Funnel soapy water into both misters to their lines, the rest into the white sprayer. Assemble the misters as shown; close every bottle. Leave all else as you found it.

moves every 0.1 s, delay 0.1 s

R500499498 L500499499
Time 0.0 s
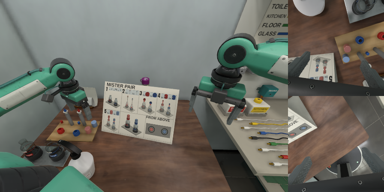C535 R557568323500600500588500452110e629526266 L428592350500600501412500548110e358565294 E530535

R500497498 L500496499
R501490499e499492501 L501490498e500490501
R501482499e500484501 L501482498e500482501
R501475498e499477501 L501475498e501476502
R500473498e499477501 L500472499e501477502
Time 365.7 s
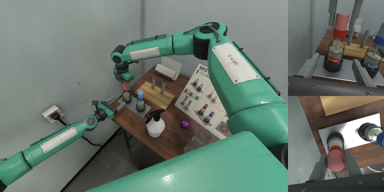C549 R472625378500600500576500435035e558542354 L463640367555512582583500444072e375612252 E482549

R501499499501500500494
hold
R501499499500500500494
hold
R500497499
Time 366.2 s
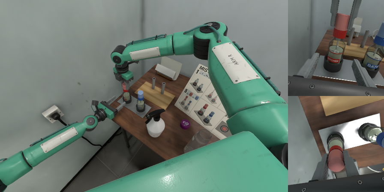C549 R472625378500600500576500435031e558542354 L463640367555512582583500444072e375612252 E482549

R500494499
R500492499
R501494499
hold
hold
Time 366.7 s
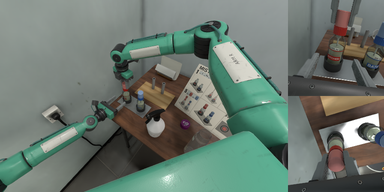C549 R472623378500600500576500435031e558541354 L463640367555512582583500444072e375612252 E482549

hold
hold
hold
hold
hold
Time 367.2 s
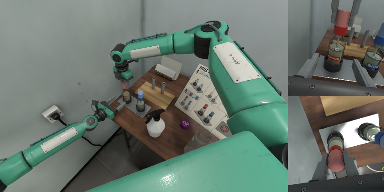C549 R472623378500600500576500435031e558541354 L463640367555512582583500444072e375612252 E482549

hold
hold
hold
hold
hold
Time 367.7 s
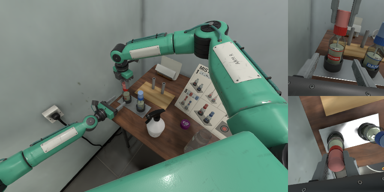C549 R472623378500600500576500435031e558541354 L463640367555512582583500444072e375612252 E482549

hold
hold
hold
hold
hold
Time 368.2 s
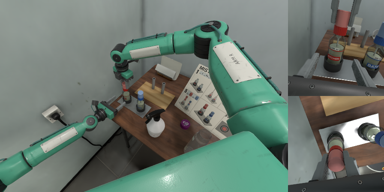C549 R472623378500600500576500435031e558541354 L463640367555512582583500444072e375612252 E482549

hold
hold
hold
hold
hold
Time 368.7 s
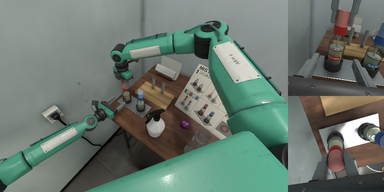C549 R472623378500600500576500435031e558541354 L463640367555512582583500444072e375612252 E482549

hold
hold
hold
hold
hold
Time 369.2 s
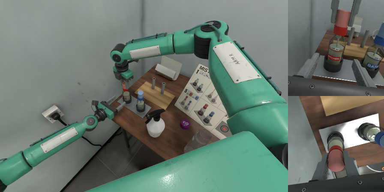C549 R472623378500600500576500435031e558541354 L463640367555512582583500444072e375612252 E482549

hold
hold
hold
hold
hold
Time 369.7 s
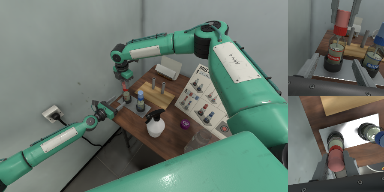C549 R472623378500600500576500435031e558541354 L463640367555512582583500444072e375612252 E482549

hold
hold
hold
hold
hold
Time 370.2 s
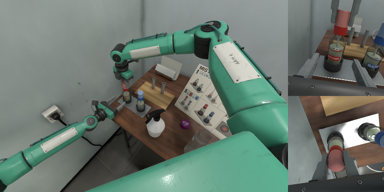C549 R472623378500600500576500435031e558541354 L463640367555512582583500444072e375612252 E482549

hold
hold
hold
hold
hold
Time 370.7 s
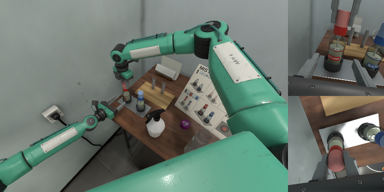C549 R472623378500600500576500435031e558541354 L463640367555512582583500444072e375612252 E482549

hold
hold
hold
hold
hold
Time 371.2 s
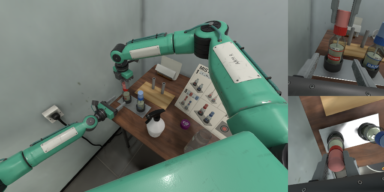C549 R472623378500600500576500435031e558541354 L463640367555512582583500444072e375612252 E482549

hold
hold
R500502499
R500506499500500500515
R501505499
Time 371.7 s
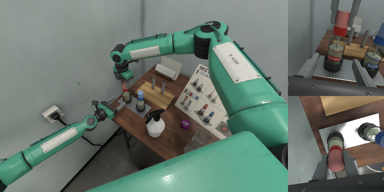C549 R472624378500600500576500435031e558541354 L463640367555512582583500444072e375612252 E482549

hold
hold
R501497499 L503498496500501500537
R502484498 L513497479500506501500
R503471495500498500504 L524495460499513502500
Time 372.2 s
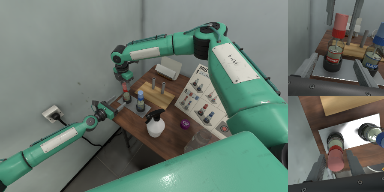C549 R472624378500600500576500435046e558542354 L463640366556512582582500443089e375612252 E482549

R508470488500486500500e512484498 L530494449499516502500
R514478482500473500500e517488498 L531493448499517502500
R518485478500466500500e520492498 L532494448499517502500
R519488477500464500500e521496498 L531494449498517502500
R519488476500465500500e522494497 L530494449498517501500
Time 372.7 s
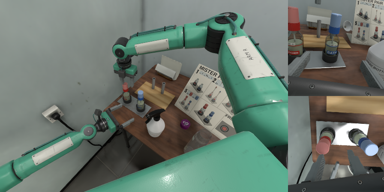C549 R478612371500600500595500469050e566535353 L479638341576516563563501423109e371611245 E482549

R519488475499465500500 L530493448499518501500
R519488475499464500500 L530494447499518502500
R518488476500465500500 L527494452499516502500
R519489476500465500500e521495495 L517496469499510501500
R519489475500465500500 L507498487
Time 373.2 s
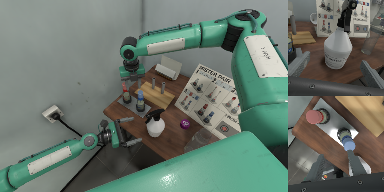C549 R488606359500600501594500533050e578533352 L494635316591520537538500408109e369611243 E482549

R519488475499465499500 L502499498500501500500
R518488476499465499500 L501499500
R519489476500465500500e518497494
R519488475500464500500e520495493
R519488474500464500500e518497493
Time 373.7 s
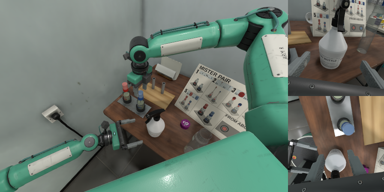C549 R498601347500600500556500583050e589531349 L494635315591520536537500407109e369611242 E482549

R518488475499464500500e518498493
R518488476499465500500
R519489475500465500500
R519489475500465500500
R519489475500464500500
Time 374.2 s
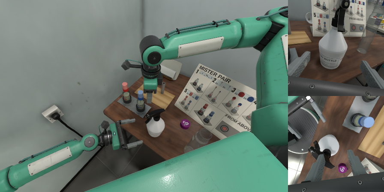C549 R508595334499600500495500600050e599529345 L494635315591520536537500407109e369611243 E482549

R518490476500464500500e515499492
R516496478500467500500e513499493
R511513484500478499500
R507528491500489499500
R503523496
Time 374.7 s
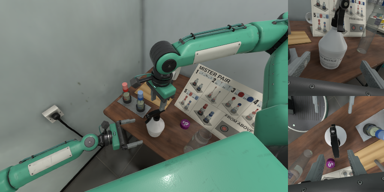C549 R516596325500600500445500584050e606530342 L494635315591520536537500407109e369611243 E482549

hold
R500500498500500500500
hold
R500499499
hold
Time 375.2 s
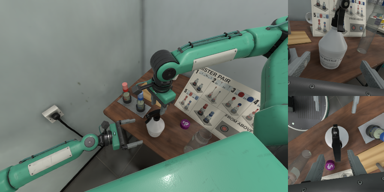C549 R517601324500600500444500583050e606534342 L494635315591520536537500407109e369611243 E482549

hold
hold
hold
hold
hold
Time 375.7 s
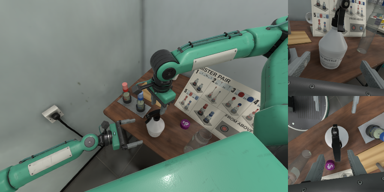C549 R517601324500600500444500583050e606534342 L494635315591520536537500407109e369611243 E482549

hold
hold
hold
hold
hold
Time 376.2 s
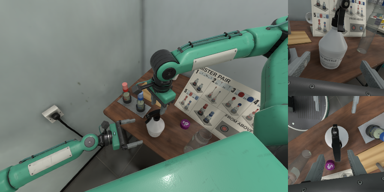C549 R517601324500600500444500583050e606534342 L494635315591520536537500407109e369611243 E482549

hold
hold
hold
hold
hold
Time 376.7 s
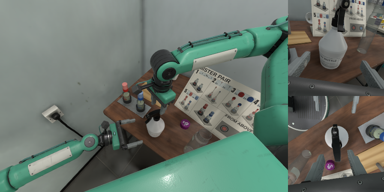C549 R517601324500600500444500583050e606534342 L494635315591520536537500407109e369611242 E482549

hold
hold
hold
hold
hold
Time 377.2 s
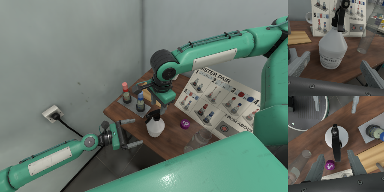C549 R517601324500600500444500583050e606534342 L494635315591520536537500407109e369611242 E482549

hold
hold
hold
hold
hold
